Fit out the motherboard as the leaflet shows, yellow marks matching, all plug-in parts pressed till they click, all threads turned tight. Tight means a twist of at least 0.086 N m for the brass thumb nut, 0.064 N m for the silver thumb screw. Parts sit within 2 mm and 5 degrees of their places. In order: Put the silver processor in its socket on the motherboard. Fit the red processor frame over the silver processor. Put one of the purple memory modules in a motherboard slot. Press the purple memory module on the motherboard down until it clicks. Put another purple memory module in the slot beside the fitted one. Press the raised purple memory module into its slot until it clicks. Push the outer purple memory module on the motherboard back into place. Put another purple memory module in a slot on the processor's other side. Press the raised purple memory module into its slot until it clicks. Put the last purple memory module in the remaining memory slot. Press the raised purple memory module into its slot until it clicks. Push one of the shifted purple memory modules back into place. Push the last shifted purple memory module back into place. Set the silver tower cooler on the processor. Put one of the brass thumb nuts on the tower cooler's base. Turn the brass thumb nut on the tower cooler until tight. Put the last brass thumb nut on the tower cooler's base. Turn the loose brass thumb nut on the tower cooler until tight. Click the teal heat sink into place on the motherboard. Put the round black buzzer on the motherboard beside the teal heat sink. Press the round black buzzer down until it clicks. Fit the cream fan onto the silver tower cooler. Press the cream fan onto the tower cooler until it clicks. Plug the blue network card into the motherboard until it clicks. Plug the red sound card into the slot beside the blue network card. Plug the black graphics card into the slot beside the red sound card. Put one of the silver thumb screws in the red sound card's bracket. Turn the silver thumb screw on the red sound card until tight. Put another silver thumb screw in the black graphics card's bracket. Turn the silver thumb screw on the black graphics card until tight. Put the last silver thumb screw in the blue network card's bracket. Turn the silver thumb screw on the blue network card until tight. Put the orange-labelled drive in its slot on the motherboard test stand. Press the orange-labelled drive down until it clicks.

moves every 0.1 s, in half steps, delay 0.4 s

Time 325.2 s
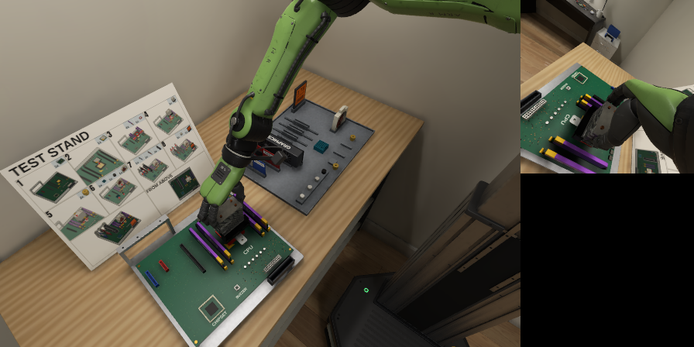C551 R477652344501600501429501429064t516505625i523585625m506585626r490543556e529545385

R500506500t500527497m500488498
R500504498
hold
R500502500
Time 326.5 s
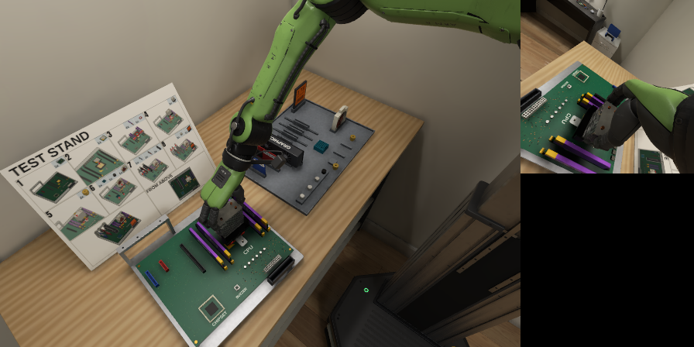C551 R477655344501600501429502429064t514505625i523585625m506585626r490543556e529548384

R502498500500500498500t500497500i500504500m500504500
R500496500t500495500i500507500m500507500r500498504
R498490500500498494500t500498500r500497506
R498486500498494490500r500498508
R496482500497492486500
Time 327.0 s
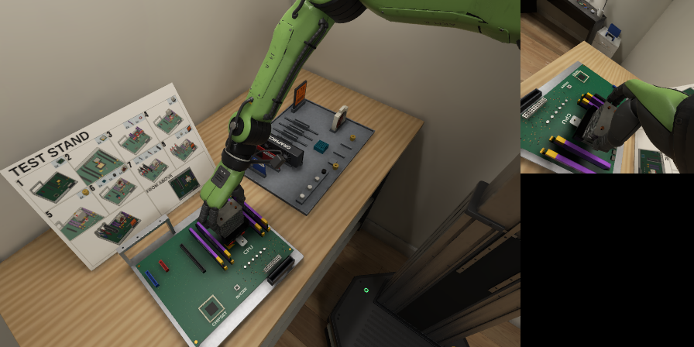C551 R477655344502600501429502429070t514502625i523587626m506587626r490543556e528548384

R496480500493492484500r500500504
R496476500491492484500t501500500
R498474502489490483500
R500470502489490483500
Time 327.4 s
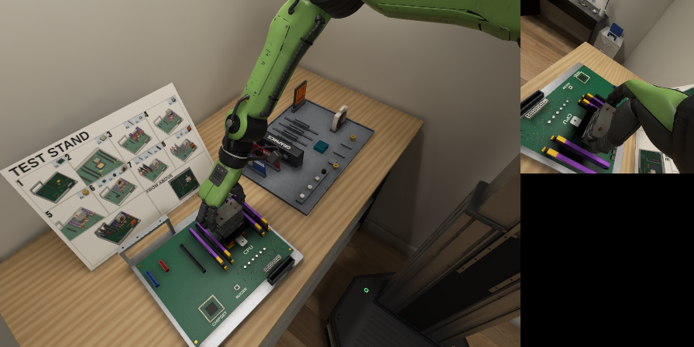C551 R477653344506600501431505428080t514499625i523594626m506594626r490540562e526545382

R498470502491492486500
R500482502494496492500
R500492500
hold
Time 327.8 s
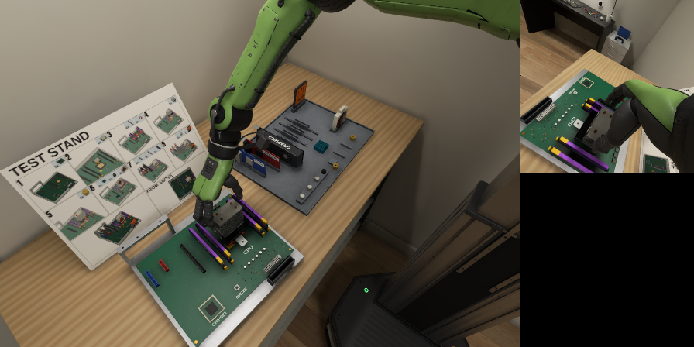C551 R476648344518598495436508423080t515499625i523594626m506594626r490540566e523541379

hold
hold
Rt500499500i499502500m499494499
Rt500495500i497506500m498476491
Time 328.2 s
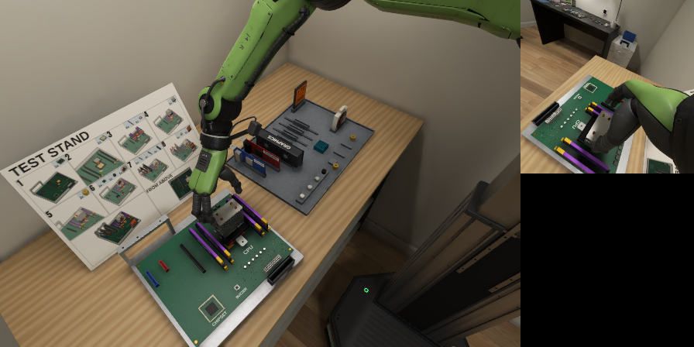C551 R476644344525596491440509421080t515499625i523594626m506594626r490540566e521540378

Rt500492499i494509499m499455471
Rt500491498i493508498m501459455
Rm502477461
Rt500496499
Rm500499493
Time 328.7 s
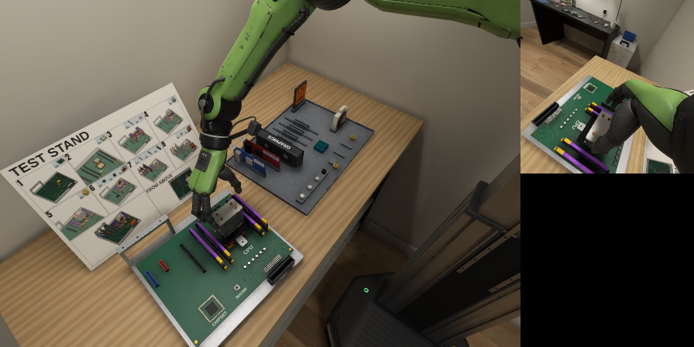C551 R476644344525596491440509421078t515497625i522597626m505584623r490540566e521540378

Ri500501500
R502500500
hold
hold
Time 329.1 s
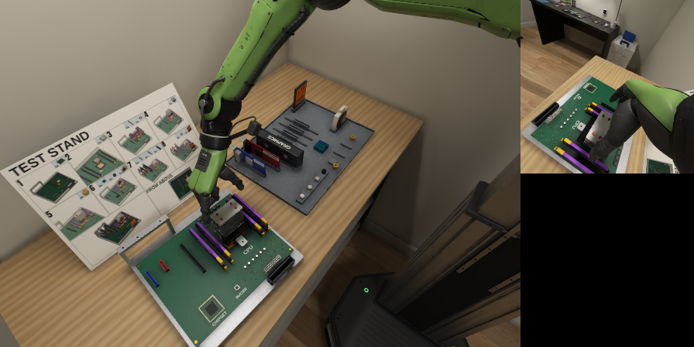C551 R476644344525596491440509421071t515489623i515605624m506543577r490540566e521540378

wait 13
R503490530492504494500t500512502i500494502
R505482562485506487500t500518502i500488502
R514478581481506485500t500516501i500488501
R526478583479506485500t500511500i500489500
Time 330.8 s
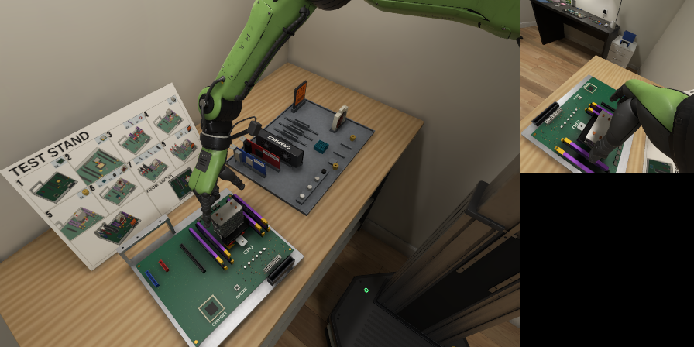C551 R476644344525596491440509421072t515487623i515606624m506543575r490540566e521540378

R538478582479506487500t500512500i500490500
R550480581479504489500t500514500i500488500
R562484579478500493500t500513500i500489500
R572488580478500495500t500510500i500489500
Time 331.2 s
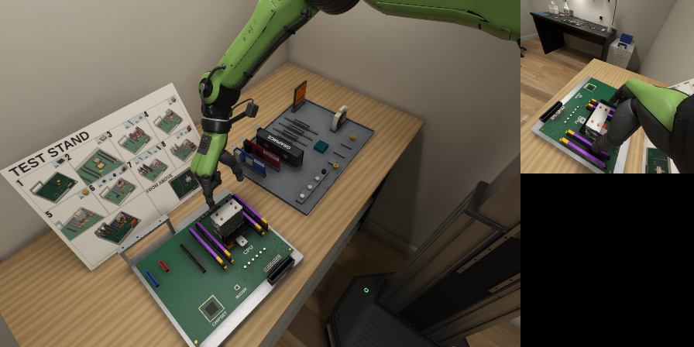C551 R478641354531593482438506422050t515503625i515594626m506543575r490540566e525544381

R580494576480500499500t500499500i500492500
R585500570482498501500t500504499i500493499m500500499
R589504564484498505500t500501500i499496500
R589510560486498509500t500506499i500494499
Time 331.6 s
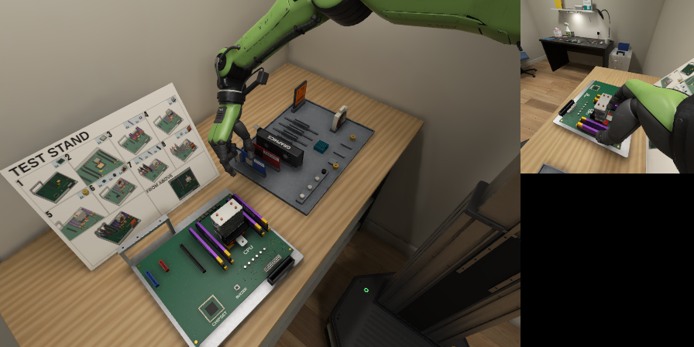C551 R488637371538586467436498423028t515518625i515580626m506543575r490540566e533551387

R589516556491498514500t501514497i502485497m500500497r500500498
R591520554495500516500t500503499i500496499m500500501r500500501
R590522552499500518500t501508498i501492498m500500499r500500499
R590526550503500518500t499493502i498508502m500501502r500500501
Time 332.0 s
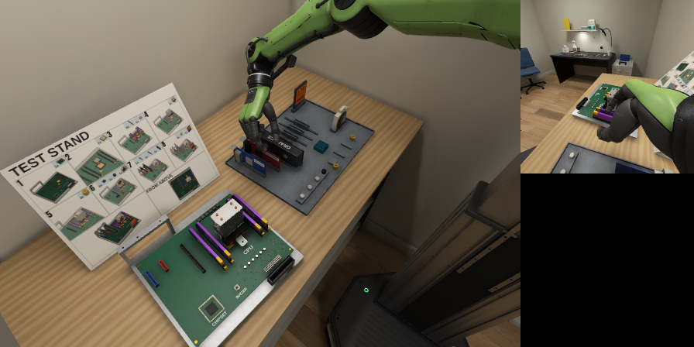C551 R505637386537581455437487424019t515523624i515571625m506543574r490540566e544559392

R590528550507500518500i499507502
R588528552511502519500
R585528554515502519500
R585530554519502519500
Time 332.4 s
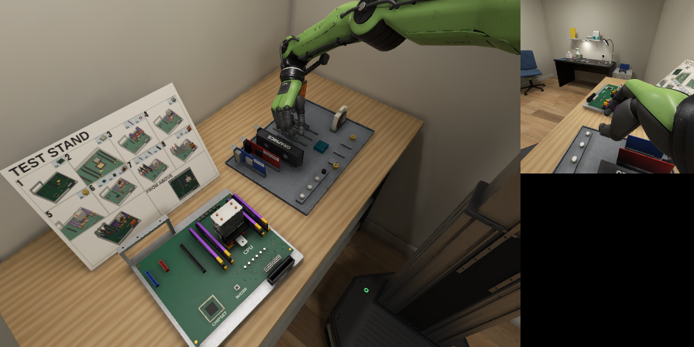C551 R523641398527583451439476424007t516531623i516563624m506543573r490540566e555567395

R585528556523500517500
R585524556527500515500
R585520558529498513500
R583518558529498511500
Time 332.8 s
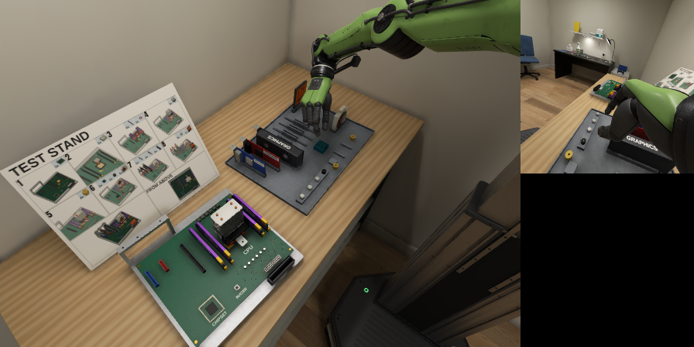C551 R542647410514589458442473423017t515525624i515569626m506544574r490540566e567572397

R583514560530498507500
R577510558528498505500
R550504538518498503500
hold
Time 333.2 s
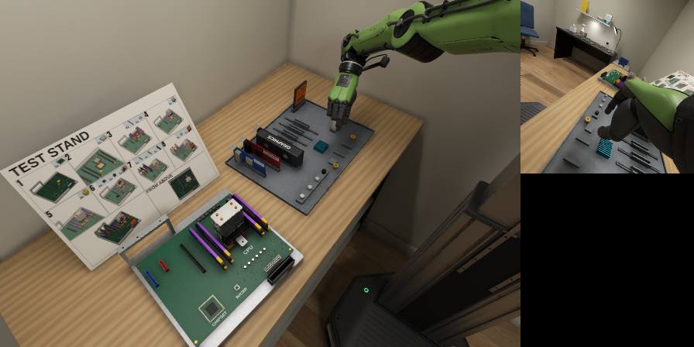C551 R559653422503597475445481419017t515525624i515569626m506544574r490540566e578574398

hold
hold
hold
R502500500502500500500
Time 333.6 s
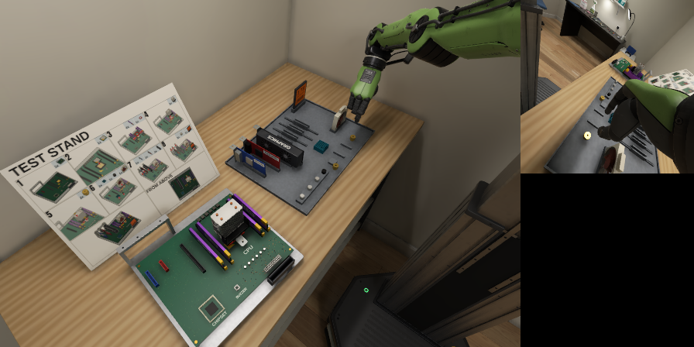C551 R574655434498600493447493416017t515525625i515569626m506544574r490540566e585576398

R502504500e502500500
R500518498500500500500e500516500
R498536498e500536500
R498548500e500544500
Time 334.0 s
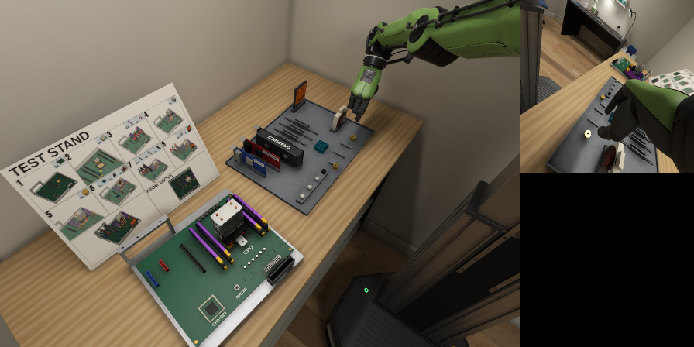C551 R574655434499600494447494416017t515525625i515569626m506544574r490540566e585576398

R500552502e502546500
R500552502e502546500
R502546502e500544500
R500536500e498546500
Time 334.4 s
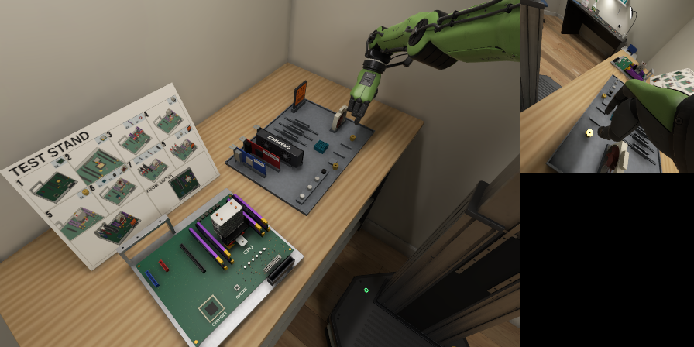C551 R574659434499600494447494415017t515525625i515569626m506544574r490540566e586579398

R500518502e498528500
hold
hold
hold
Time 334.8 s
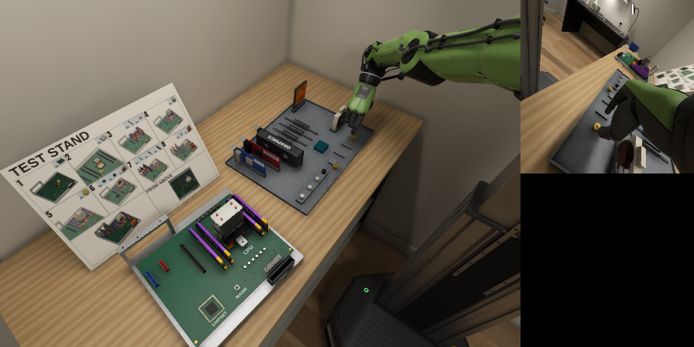C551 R574669434499600495447495415017t515525625i515569626m506544574r490540566e586589398

hold
R500514500502500496500
R498524500506500492500
R498524498506500494500
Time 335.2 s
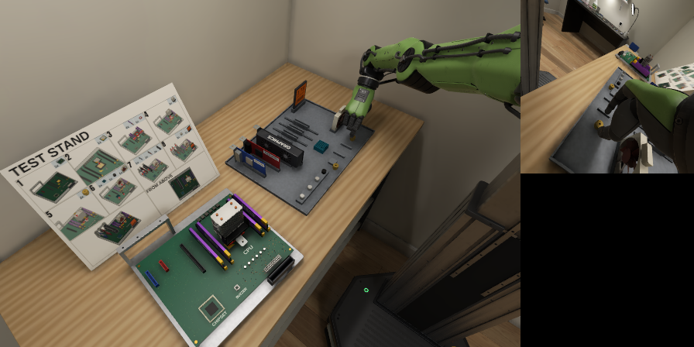C551 R574672434499600494447494415017t515525625i515569626m506544574r490540566e586592398

R500520498506500500500
R502518500506502504500
R502514500
R500510498504500502500
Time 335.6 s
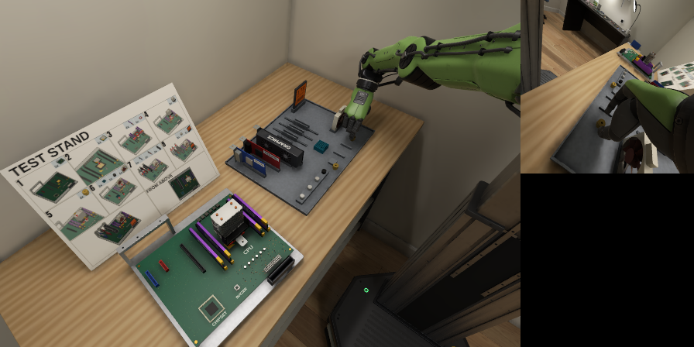C551 R574675434501600496447497415017t515525625i515569626m506544574r490540566e586590399

R500506500
hold
hold
Rt501505500i500495500
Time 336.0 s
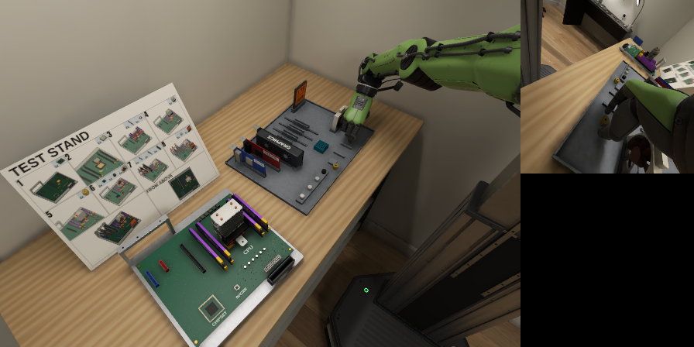C551 R574678434500600499446500416017t515525625i515569626m506544574r490540566e587591398

Rt501506500i500494500
Rt500506500i500494500
Rt500505500i500493500
Rt500504500i501494500
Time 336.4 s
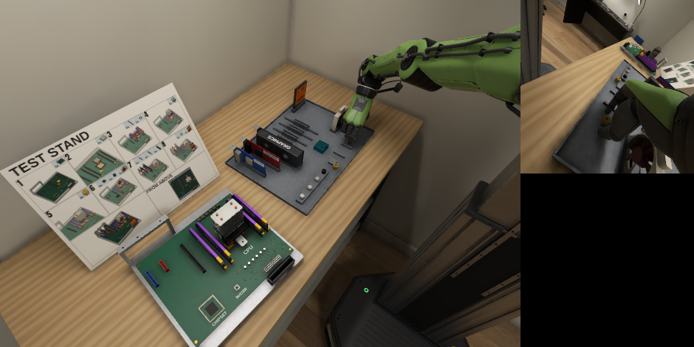C551 R574679434500600501446500416017t515525625i515569626m506544574r490540566e587592398

Rt500502500i500497500
Rt500505498i501494498
Rt501510497i502489496m500500497r500500497
Rt501514496i502486495
